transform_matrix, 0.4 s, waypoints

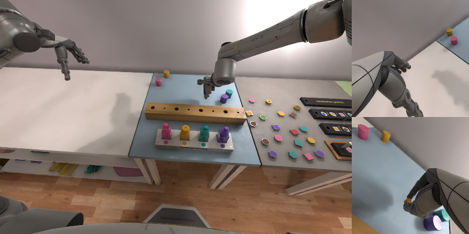R 701 -111 47, 1 0 -100, 99 10 1, 1, tips 17 40 134, 17 66 135, 7 47 76, -11 43 68. L 609 440 234, 0 0 -100, -100 0 0, 104, tips 9 10 133, 25 -112 135, 6 -113 135, -11 -113 131. Base. Camera 133 7 539, 64 5 -77, 7 -100 0
right matrix: -0.104 0.995 0.005 0.701 0.995 0.104 0.001 -0.111 0.000 0.006 -1.000 0.047; gripper: 0.001; thumb: 0.017 0.040 0.134; index: 0.017 0.066 0.135; middle: 0.007 0.047 0.076; ring: -0.011 0.043 0.068
left matrix: 0.001 -1.000 -0.003 0.609 -1.000 -0.001 -0.001 0.440 0.001 0.003 -1.000 0.234; gripper: 0.104; thumb: 0.009 0.010 0.133; index: 0.025 -0.112 0.135; middle: 0.006 -0.113 0.135; ring: -0.011 -0.113 0.131
base: 0.000 0.000 0.000

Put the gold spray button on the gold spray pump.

right matrix: -0.104 0.995 0.001 0.619 0.995 0.104 -0.002 -0.077 -0.002 0.001 -1.000 0.085; gripper: 0.000; thumb: 0.017 0.049 0.130; index: 0.019 0.057 0.132; middle: 0.007 0.047 0.071; ring: -0.011 0.044 0.063
left matrix: 0.001 -1.000 -0.002 0.608 -1.000 -0.001 -0.001 0.441 0.001 0.002 -1.000 0.234
